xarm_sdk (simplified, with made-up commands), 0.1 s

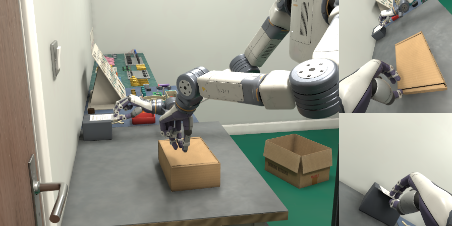R 701 -380 78, 84 2 -55, 55 2 84, 6, tips 15 37 124, 23 57 125, 6 58 125, -9 40 66, -22 39 59. L 511 134 135, -2 5 -100, -42 91 5, 20, tips 15 -29 125, 23 -64 125, 6 -65 126, -10 -40 66, -22 -39 60. Base. Camera 644 1303 582, -8 -95 -28, -100 9 -2
right.set_servo_cartesian([700.7, -379.5, 78.4, 123.1, 0.0, 91.6])
right.set_gripper_position(50)
right.move_thumb(15.2, 37.0, 124.2)
right.move_index(23.4, 57.3, 125.4)
right.move_middle(6.4, 57.9, 125.1)
right.move_ring(-9.3, 40.2, 65.9)
right.move_little(-21.6, 39.0, 59.4)
left.set_servo_cartesian([510.7, 133.5, 135.1, 176.9, 0.1, -155.4])
left.set_gripper_position(181)
left.move_thumb(14.8, -29.2, 124.6)
left.move_index(23.5, -64.5, 125.5)
left.move_middle(5.9, -64.7, 125.6)
left.move_ring(-9.8, -40.2, 66.0)
left.move_little(-21.6, -39.1, 59.5)
base.move(0.0, 0.0, 0.0)

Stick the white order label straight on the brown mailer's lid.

right.set_servo_cartesian([700.6, -379.6, 78.5, 123.1, 0.0, 91.6])
right.set_gripper_position(33)
right.move_thumb(15.2, 38.9, 124.5)
right.move_index(23.4, 54.5, 125.4)
right.move_middle(6.4, 55.0, 125.2)
right.move_ring(-9.8, 40.2, 65.6)
right.move_little(-21.0, 39.0, 59.4)
left.set_servo_cartesian([510.6, 133.5, 135.2, 176.9, 0.1, -155.4])
left.set_gripper_position(185)
left.move_thumb(15.0, -28.7, 124.7)
left.move_index(23.5, -64.9, 125.9)
left.move_middle(5.9, -64.9, 125.6)
left.move_ring(-9.9, -40.1, 66.6)
left.move_little(-20.6, -39.1, 60.1)
base.move(0.0, -0.1, 0.0)
